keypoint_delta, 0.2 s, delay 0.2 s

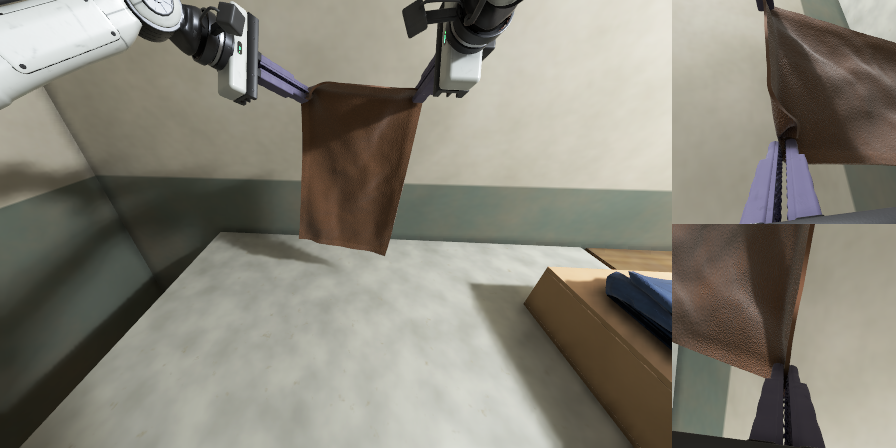R 175 13 539, -1 47 88, 4 -88 47, 3. L -75 13 560, 63 39 68, -4 88 -46, 6. Base. Head 6 32. Camera 1358, 0 52 85, 100 0 0

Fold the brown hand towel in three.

R500500500500496502500504498 L500500500500504498500496502 B500500500
